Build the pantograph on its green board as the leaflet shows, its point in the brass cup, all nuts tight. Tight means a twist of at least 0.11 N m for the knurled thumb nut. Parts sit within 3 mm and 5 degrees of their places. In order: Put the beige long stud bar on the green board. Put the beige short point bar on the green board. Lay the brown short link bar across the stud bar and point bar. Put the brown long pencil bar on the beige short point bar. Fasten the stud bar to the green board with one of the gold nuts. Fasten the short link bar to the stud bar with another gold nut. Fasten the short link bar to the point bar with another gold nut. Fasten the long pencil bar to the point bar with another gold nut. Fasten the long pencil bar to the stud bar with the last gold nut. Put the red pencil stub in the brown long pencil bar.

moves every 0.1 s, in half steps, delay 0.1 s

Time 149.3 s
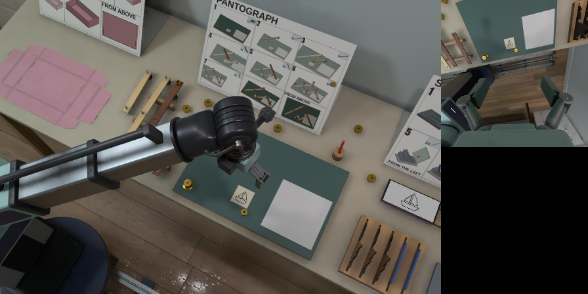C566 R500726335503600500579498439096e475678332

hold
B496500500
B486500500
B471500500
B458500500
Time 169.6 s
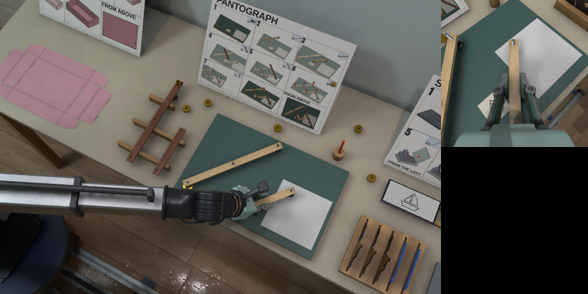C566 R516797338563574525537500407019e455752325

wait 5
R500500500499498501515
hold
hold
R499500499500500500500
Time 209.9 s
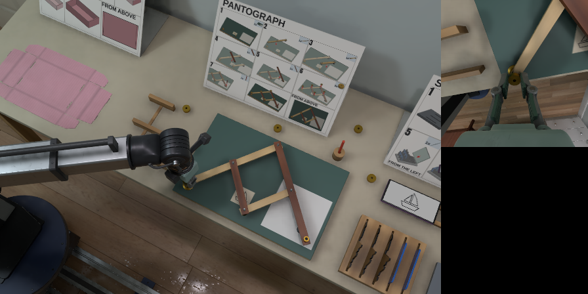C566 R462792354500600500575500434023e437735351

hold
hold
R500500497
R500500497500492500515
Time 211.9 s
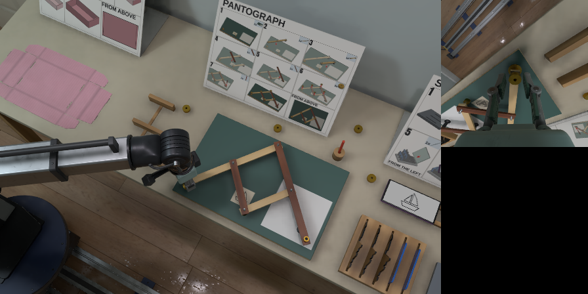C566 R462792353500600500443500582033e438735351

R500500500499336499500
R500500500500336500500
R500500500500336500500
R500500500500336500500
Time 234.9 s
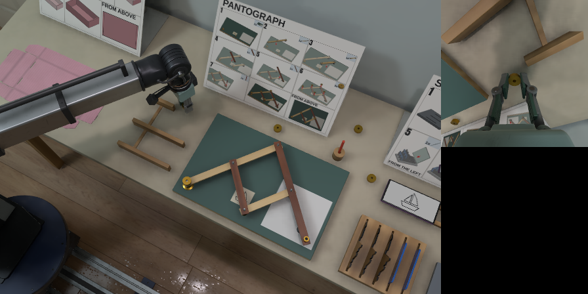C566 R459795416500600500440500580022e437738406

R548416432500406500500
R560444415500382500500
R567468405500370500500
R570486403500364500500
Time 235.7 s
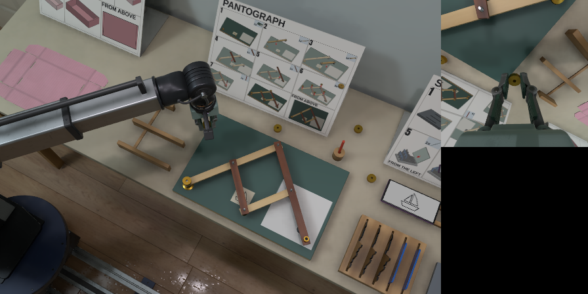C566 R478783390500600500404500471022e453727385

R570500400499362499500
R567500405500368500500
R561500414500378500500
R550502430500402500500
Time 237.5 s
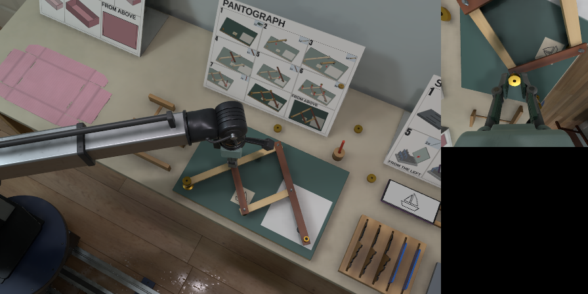C566 R495787366500600500488500401022e471731363

R500516500
R500516500
R500514500
R500512500
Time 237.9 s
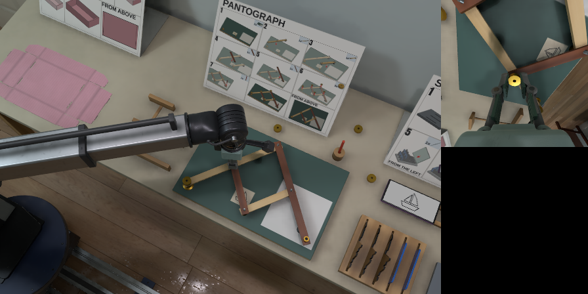C566 R495790366500600500488500401022e471733363

hold
hold
hold
R500500500500546500500
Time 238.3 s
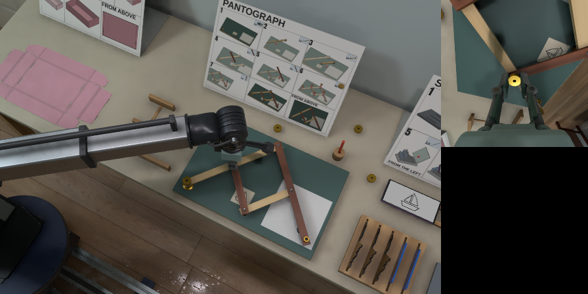C566 R495791366500600500488500401022e471734363

R499500501500594500500
R499500501500634500500
R499500501500650500500
R500500500500658500500
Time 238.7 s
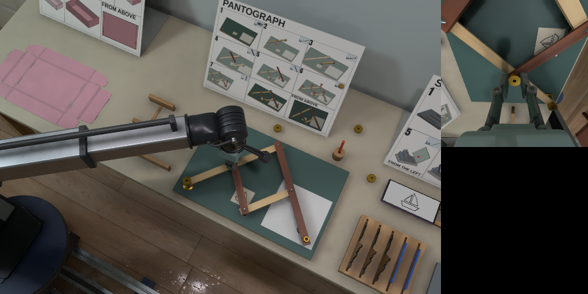C566 R495791366500600500443500418022e470734363

R500500500500662500500
R500500500500664500500
R500500500500664500500
R500500500500664500500
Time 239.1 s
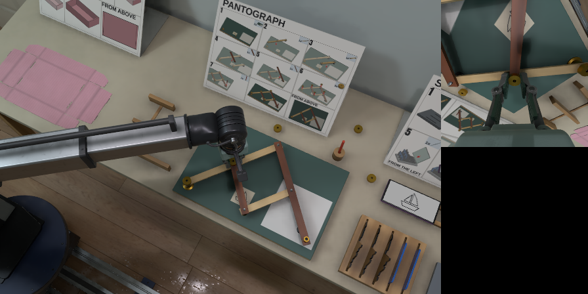C566 R495791366500600500402500481022e470734363

R500500500500664500500
R501500501500664500500
R501500501500662500500
R503500500500662500500
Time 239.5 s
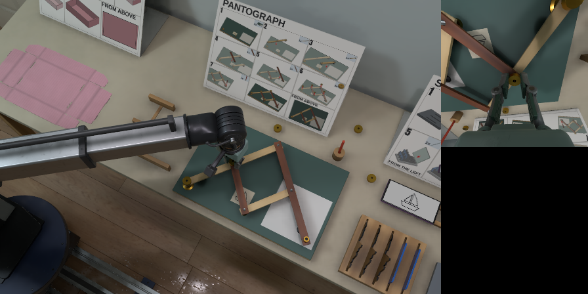C566 R495791366500600500432500573022e470734363

R503500500500664500500
R503500500500664500500
R503500500501664501500
R503500500501664501500
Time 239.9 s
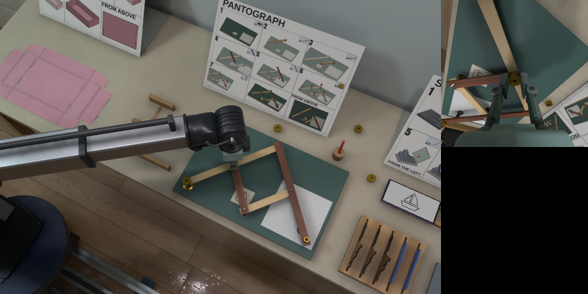C566 R495791366500600500503500600022e470734363

R503500500500664500500
R503500500500664500500
R500500500500664500500
R500500500500664500500
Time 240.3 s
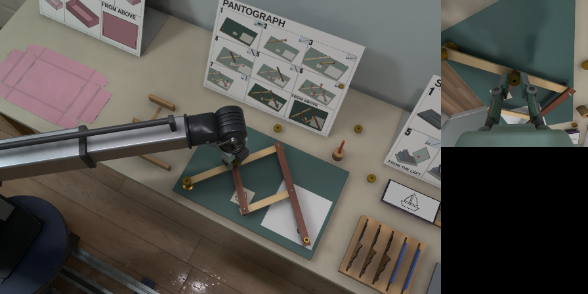C566 R495791366500600500586500550022e470734363

R500500500500664500500
R500500500500664500500
R500500500500662500500
R500500500500662500500
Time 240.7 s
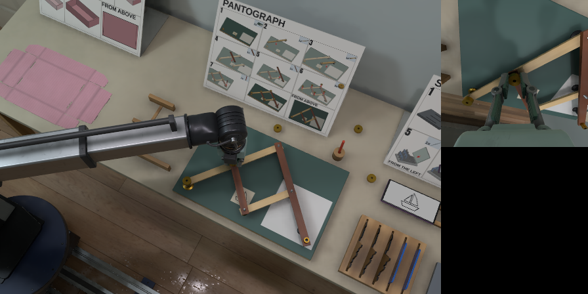C566 R495791366500600500593500464022e470734363

R500500500500654500500
R500498500501614499500
R500498500501566499500
hold
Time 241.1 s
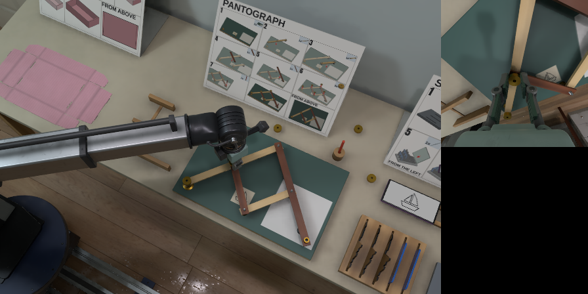C566 R495791366500600500543500410022e470734363

R500500500
R500500500500504500500
hold
hold
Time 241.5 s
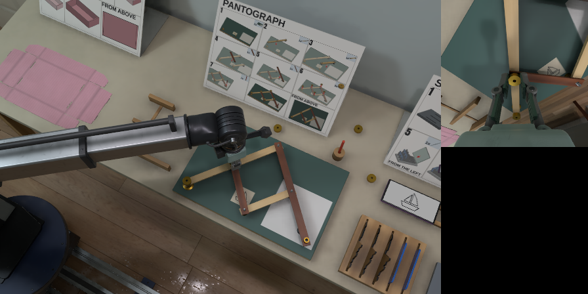C566 R495791366500600501536500407022e470734362

R500500500500450500514
R500500500500400500511
R500500500500360500500
R500500500500346500500
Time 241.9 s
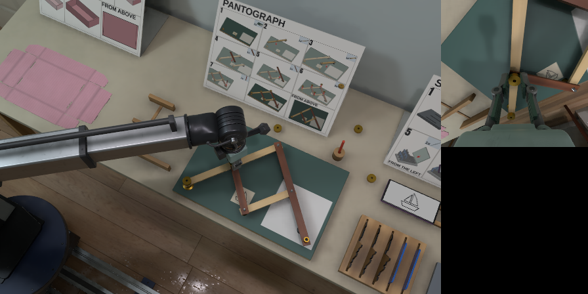C566 R495791366500600500562500421029e470734363

R500500500500340500500
R500500500500338500500
R500500500500336500500
R500500500501336499500
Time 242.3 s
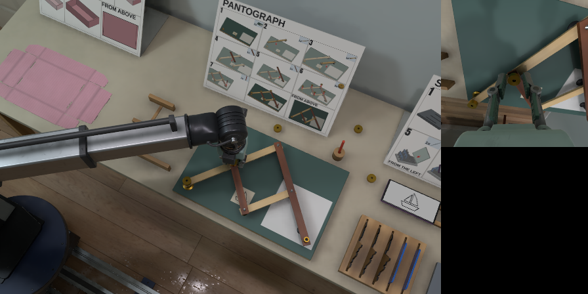C566 R495791366500600500600500497033e470734363

R500500500501336499500
R500500500501336499500
R500500500499336499500
R500500500499336499500
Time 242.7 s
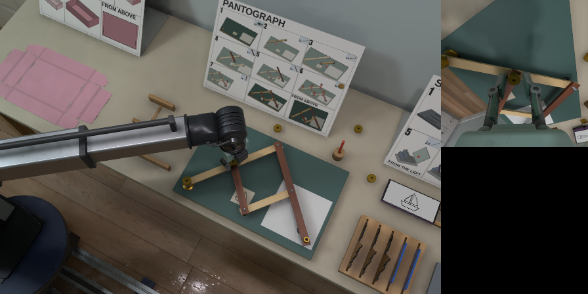C566 R495791366500600501565499576033e470734362

R500500500499336499500
R500500500500336500500
R500500500500336500500
R500500500500336500500
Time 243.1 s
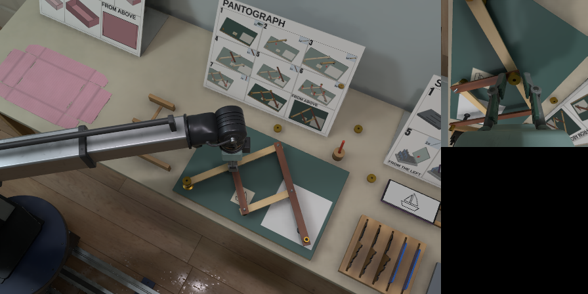C566 R495791366500600500491500600033e470734363

R500500500500336500500
R500500500500336500500
R500500500499336499500
R500500500499336499500
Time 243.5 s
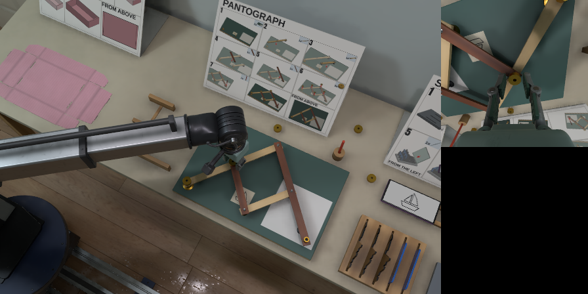C566 R495791366500600501411500546033e470734363

R500500500499336499500
R500500500500336500500
R500500500500336500500
R500500500500346500467
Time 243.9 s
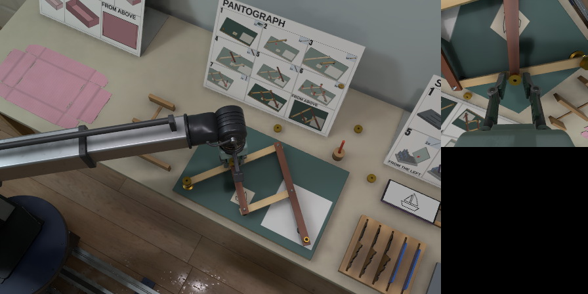C566 R495791366500600500409500459033e470734363

R500500500500386500500
R500502500500442500500
R500502500500522500500
R500502500500588500500
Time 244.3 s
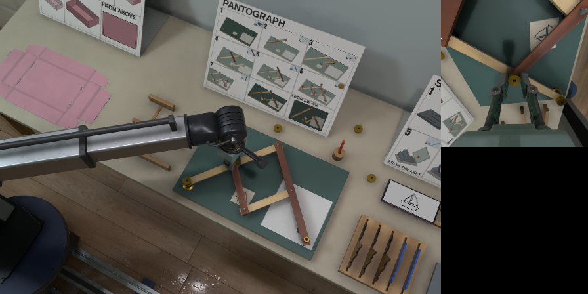C566 R495791366500600500445500416024e470734363

R500502500500634500500
R500502500500654500500
R500502500500660500500
R500502500500662500500
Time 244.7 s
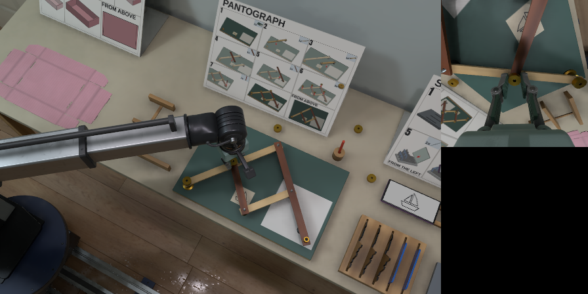C566 R495791366500600500408500460024e470734363

R500502500500662500500
R500502500501664501500
R501502501501664501500
R501502501501664501500
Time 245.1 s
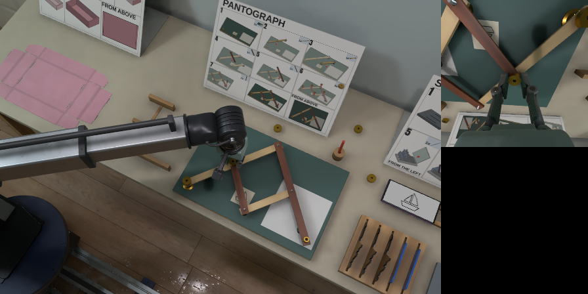C566 R495791366500600500411500546024e470734363

R501502501500664500500
R501502501500664500500
R501502501500664500500
R501502499501664501500
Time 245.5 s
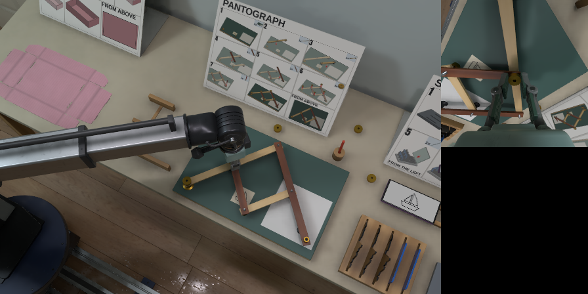C566 R495791366500600500480500598024e470734363

R501502499501664501500
R501502499500664500500
R500502500500664500500
R500502500500664500500
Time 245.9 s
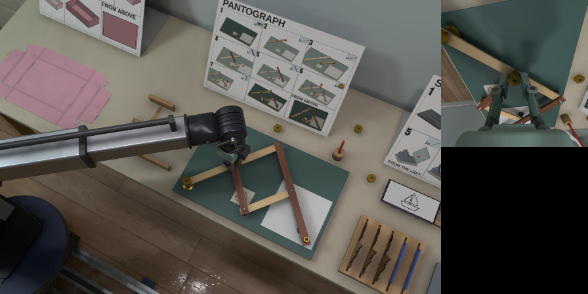C566 R495791366500600500573500569024e470734363

R500502500500664500500
R500500500500664500500
R500500500500664500500
R500500500500656500500
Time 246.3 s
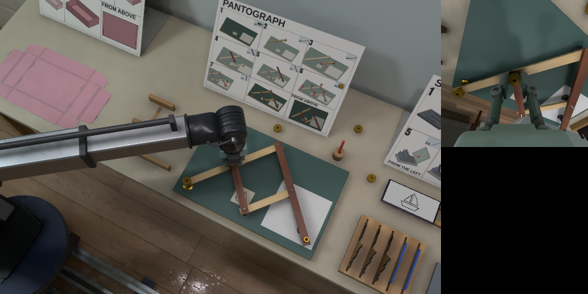C566 R495791366500600500600500497024e470734363

R500500500500614500500
R500500500500566500500
hold
hold
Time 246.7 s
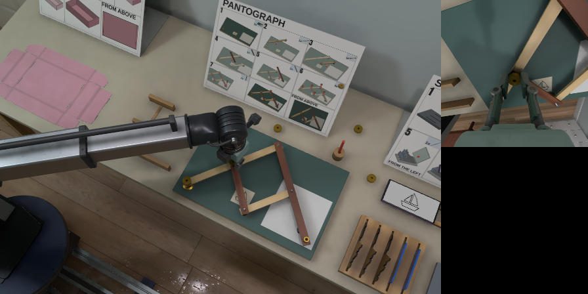C566 R495791366499600500574501433024e470734363

hold
hold
R500500500501450499515
R500500500501400499509
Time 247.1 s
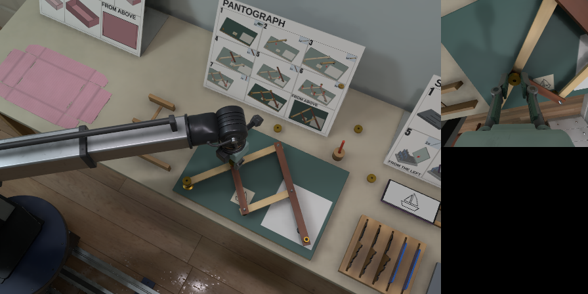C566 R495791366499600500573501432024e470734363

R500500500500362497500
R500500500499346499500
R500500500499340499500
R500500500500336500500
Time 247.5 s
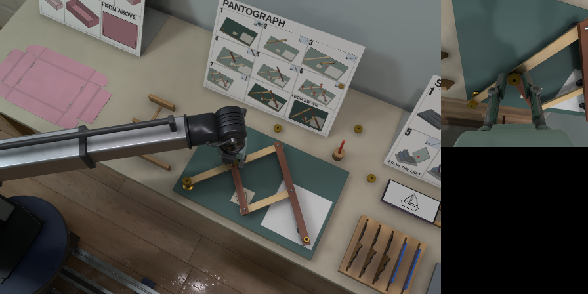C566 R495791366500600500600500497033e470734363

R500500500500336500500
R500500500500336500500
R500500500500336500500
R500500500500336500500
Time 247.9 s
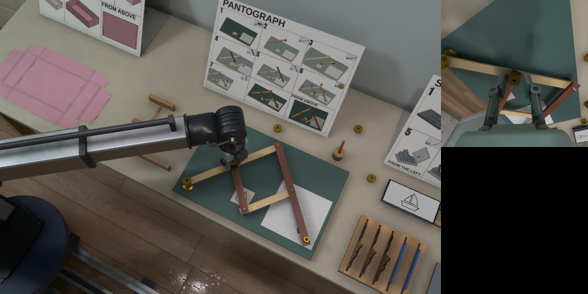C566 R495791366500600500564500576033e470734363

R500500500500336500500
R500500500500336500500
R500500500500336500500
R500500500499336499500
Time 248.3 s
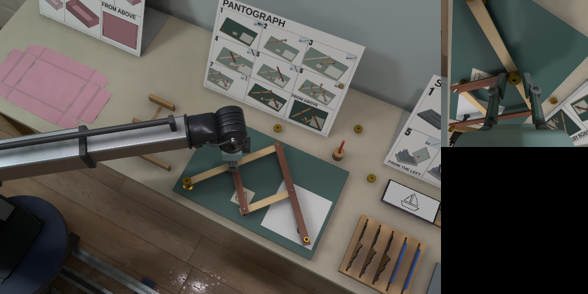C566 R495791366500600500480499598033e470734363

R500500500499336499500
R500500500500336500500
R500500500500338500500
R500500500500338500500
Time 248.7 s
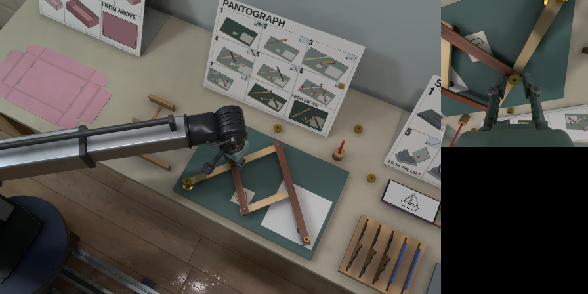C566 R495791366500600500411500545033e470734363

R500500500500336500500
R500500500500336500500
R500500500500336500500
R500502500500344500467
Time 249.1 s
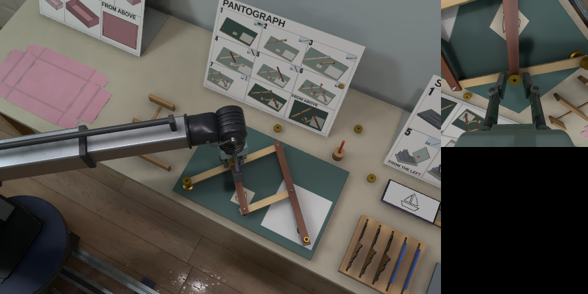C566 R495791366500600500409500459033e470734363

R500502500501386499500
R500502500500442500500
R500502500500522500500
R500502500500588500500
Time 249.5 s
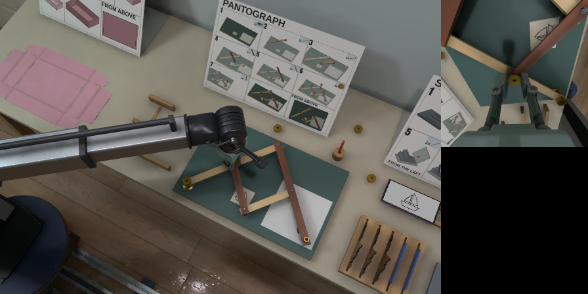C566 R495791366500600500445500416024e470734363

R500502500500632500500
R500502500500652500500
R500502500500660500500
R500502500500664500500
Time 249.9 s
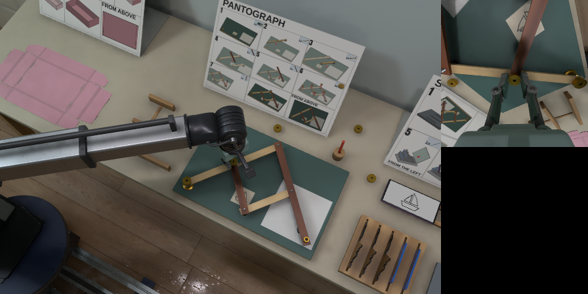C566 R495791366500600500405500470024e470735363

R500502500500664500500
R500502500500664500500
R500502500500664500500
R500502500500664500500
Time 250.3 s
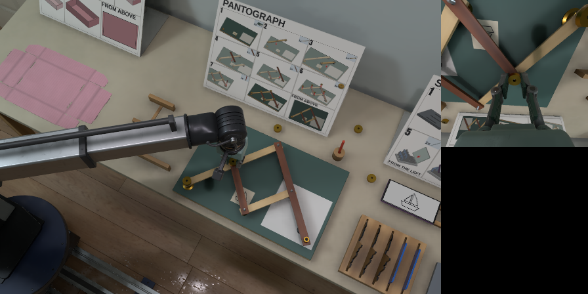C566 R495791366500600500417500555024e470735363

R500502500500664500500
R500502500500664500500
R500502500500664500500
R500502500501664501500
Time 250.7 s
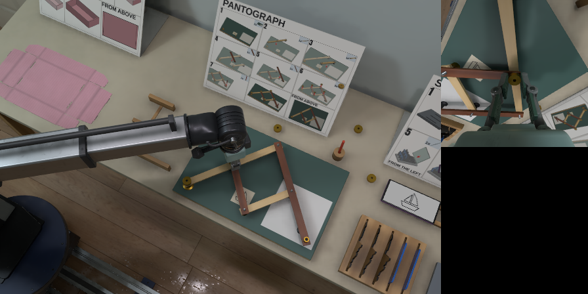C566 R495791366500600500492500600024e470735363

R500502500501664501500
R500502500500664500500
R500502500500664500500
R500502500500664500500
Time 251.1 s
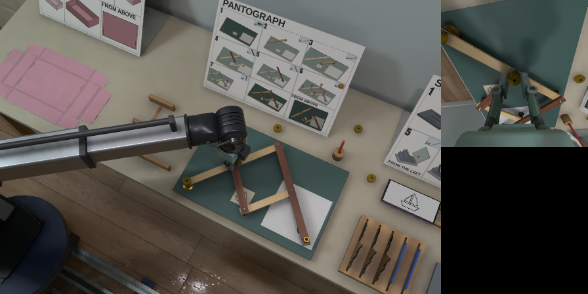C566 R495791366500600500573500569024e470735363

R500502500500664500500
R500502500500664500500
R500500500500664500500
R500500500500664500500
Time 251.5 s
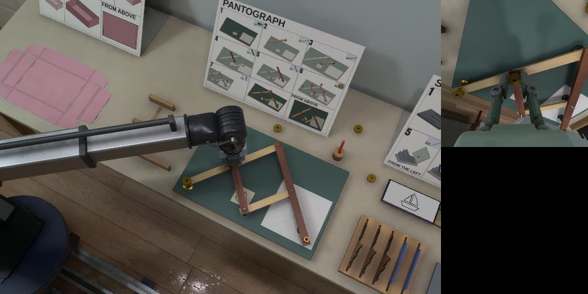C566 R495792366500600500599500486024e470735363

R500500500500664500500
R500500500500656500500
R500500500500614500500
R500500500500566500500
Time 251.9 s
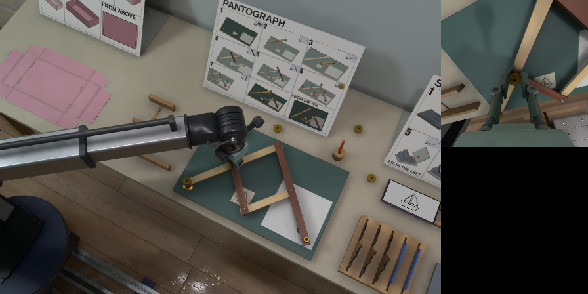C566 R495792366500600500553500415024e470735363

hold
hold
hold
hold
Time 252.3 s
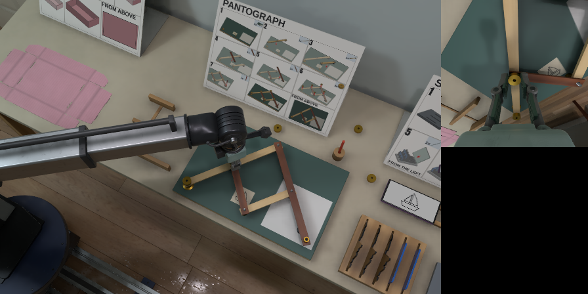C566 R495792366500600500536500407024e470735363

R500500500500450500514
R500500500500400500509
R500500500500360500500
R500500500500346500500
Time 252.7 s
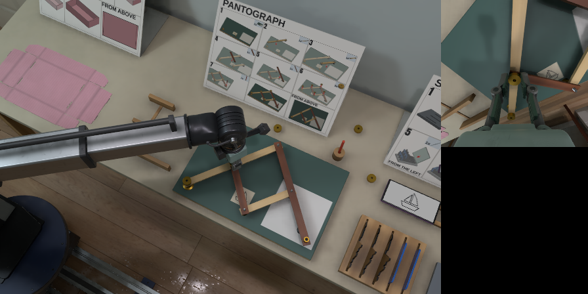C566 R495792366500600500562500421032e470735363

R500500500500340500500
R500500500500338500500
R500500500500336500500
R500500500500336500500
